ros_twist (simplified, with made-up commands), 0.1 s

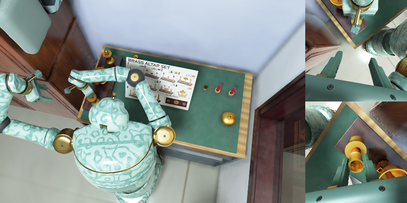R 421 169 200, 0 0 -100, 80 60 0, 28. L 342 311 410, 13 -29 -95, -92 -39 -1, 58. Base. Camera -115 -197 1444, 35 0 -94, -6 -100 -2

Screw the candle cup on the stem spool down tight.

right_twist: {linear: {x: -0.003, y: -0.005, z: -0.001}, angular: {x: 0.00, y: 0.00, z: -2.03}}
right_gripper: {position: 0.022}
left_twist: {linear: {x: 0.000, y: 0.000, z: 0.000}, angular: {x: 0.00, y: 0.00, z: 0.00}}
left_gripper: {position: 0.058}
cmd_vel: {linear: {x: 0.000, y: 0.000}, angular: {z: 0.00}}
